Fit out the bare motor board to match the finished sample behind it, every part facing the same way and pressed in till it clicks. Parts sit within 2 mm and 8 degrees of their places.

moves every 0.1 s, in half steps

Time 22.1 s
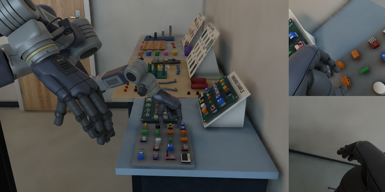C522 R470563373500600500590500456096t515488623i521606624m504606625r487607622l472604602e455537451 L521625487504600499400504508016t515475624i516431626m507456574r490460566l479461560e441607539

L499514502
L497528503
L497526503
L497516500t500495500i500505500
L498510499i500506500
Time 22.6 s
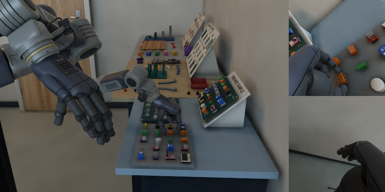C522 R470563373500600500590500456096t515488623i521606624m504606625r487607622l472604602e455537451 L521630488504600499400504508013t515473624i516434626m507456574r490460566l479461560e438609538

L498504499t500495500i500506500
Lt500495500i500506500
Lt500498499i500503499
Lt501494498i501508497m500500499r500500499l500500499
Lt501489497i502512496m500500497r500500497l500500497
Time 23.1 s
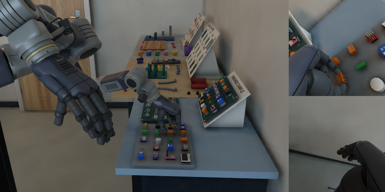C522 R470563373500600500590500456096t515488623i521606624m504606625r487607622l472604602e455537451 L521631488504600499400504508009t515471624i515438625m507456573r490460566l479461559e437610538

L498494499t501487496i502512496l501500497
L498486499t501486496m500500497r500500497
L498476499i502512496m500500497r500500497l501499498
L497470503500498500500m500500497l501500498
L500466521500486500500m500500497r500500497l500500498
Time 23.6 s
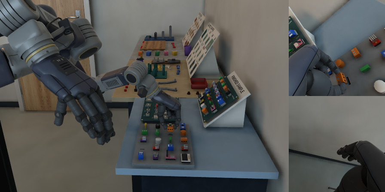C522 R470563373500600500590500456096t515488623i521606624m504606625r487607622l472604602e455537451 L521625489504600499400504505008t515470624i516438625m507456568r490460561l479460555e440608539

L505466544502472501500m500500497r500500497l500500498
L509472567502456501500e512488510
L510480587500444500500m500500497r500499497l500499498e506490508
L513486597501440498500e506494505
L513490597501440498500e512492505
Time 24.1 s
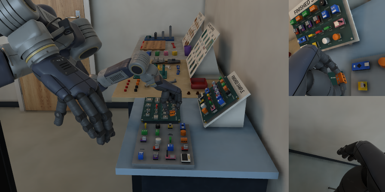C522 R470563373500600500590500456096t515488623i521606624m504606625r487607622l472604602e455537451 L525620511504600501409504459008t515470624i516438625m507456564r490459557l479459552e442606540

L511494596502438501500m500499498r499499499l500499499e515490504
L511496596502438501500e520486504
L514498595502440501500e522484505
L513500597501440498500r500499499e525482505
L511504596501440498500e527480505
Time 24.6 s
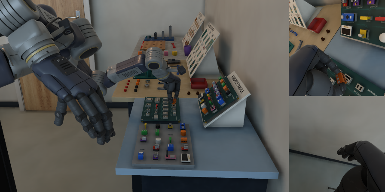C522 R470563373500600500590500456096t515488623i521606624m504606625r487607622l472604602e455537451 L528620538502600503448504415009t515470624i516438625m507455563r490458556l478459551e447602542

L511506593502440501500e531476503
L510508584502446501500e531476500
L509510570503454500500e527478499
L506516552501466498500e520484498
L503518534501478498500e513492497
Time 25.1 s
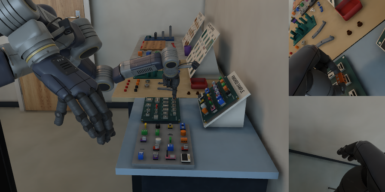C522 R470563373500600500590500456096t515488623i521606624m504606625r487607622l472604602e455537451 L531624558500600504489504401009t515470624i516438625m507455563r490457556l478459551e454597542

L500510516501488498500
hold
L498498499
hold
hold
L494506498500500503500
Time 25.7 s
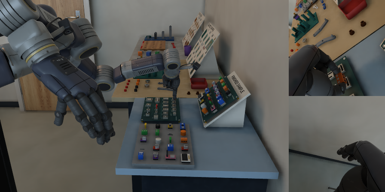C522 R470563373500600500590500456096t515488623i521606624m504606625r487607622l472604602e455537451 L532625560500600504492504400009t515470624i516438625m507455563r490457556l478459551e454596542

L493512496
L494512498
L496508499
L498508499
L498506499
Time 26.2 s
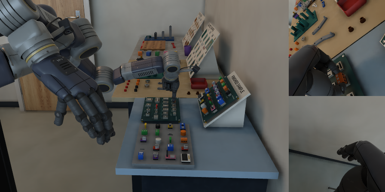C522 R470563373500600500590500456096t515488623i521606624m504606625r487607622l472604602e455537451 L531628559499600504492504400008t515470624i516438625m507455563r490457556l478459551e453598541

L497504497
hold
hold
L498498499
L498492499
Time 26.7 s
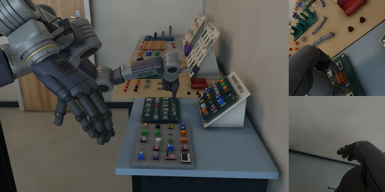C522 R470563373500600500590500456096t515488623i521606624m504606625r487607622l472604602e455537451 L531628559499600504492504400008t515470624i516438625m507455563r490457556l478459551e453598541

hold
hold
L497496497
hold
hold
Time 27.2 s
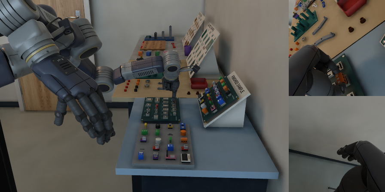C522 R470563373500600500590500456096t515488623i521606624m504606625r487607622l472604602e455537451 L531627559499600504492504400008t515470624i516438625m507455563r490457556l478459551e454597542

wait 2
L497498497500498500500t502487497
L497500497
L498502499
L498504499
L497506497
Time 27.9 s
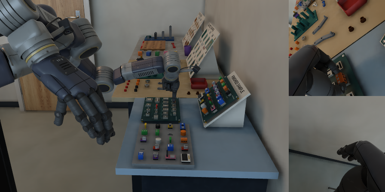C522 R470563373500600500590500456096t515488623i521606624m504606625r487607622l472604602e455537451 L531628559499600504493504400008t516470624i516438625m507455563r490457556l478459551e454598541

hold
hold
L498508499t502485495i502514495
L497514497t502481494i502518494
Li503518493
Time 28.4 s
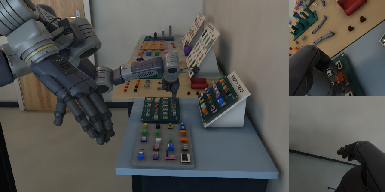C522 R470563372500600500590500456096t515488623i521606624m504606625r487607622l472604602e455537451 L531628559499600505493505400008t516469624i515438625m507455563r490457556l478459551e453598541

Lt502481494
L498510499i503519493
hold
Lt503477492i504522492
L496510499t504468487i506531486
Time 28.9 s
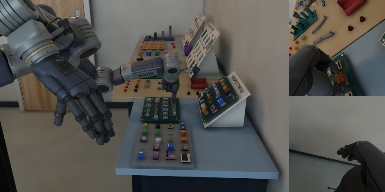C522 R470563372500600500590500456096t515488623i521606624m504606625r487607622l472604602e455537451 L531629559499600505493505400007t516469624i517438625m507455563r490457556l478459551e454598541

L496514499t504467485i506532484
L497520497i504533484
L497526497
hold
L496520499
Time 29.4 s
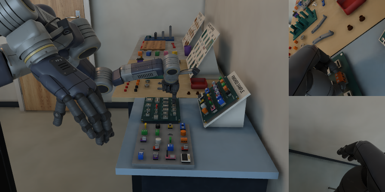C522 R470563372500600500590500456096t515488623i521606624m504606625r487607622l472604602e455537451 L531630559500600505493505400006t515468623i516438625m507455563r490457556l478459551e453598540

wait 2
L497508500t502483495i503518494
L497500500t500500501i500501500
L497498500t500501500i500499500
Lt500502500i499497500
Lt500503499i500497500
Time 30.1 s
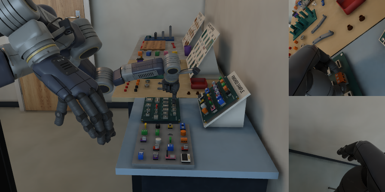C522 R470563373500600500590500456096t515488623i521606624m504606625r487607622l472604602e455537451 L531629559499600504493504400011t515471624i516436626m507455563r490457556l478459551e453598541

Lt500504500i500496500m500501503r500501502l500501502
L498492499i499497500m500501507r500503503l500501504
L498486499m500502507r500502506l500501503
L498478499m499501507r500501504l501501505
L500470494m499500502r500500503
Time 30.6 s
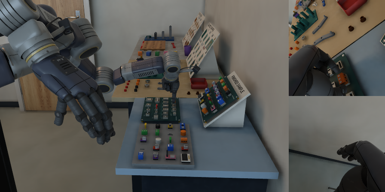C522 R470563373500600500590500456096t515488623i521606624m504606625r487607622l472604602e455537451 L531627559499600504493504400015t515475624i515432626m507457570r490460561l478460555e454598541

L499466473m500500502r500500502l501501504e514486502
L497468451m500500502r500500502l500500502
L498474428r500500502
L500482413r500500502l500500501
L500490425m500499502r500500502
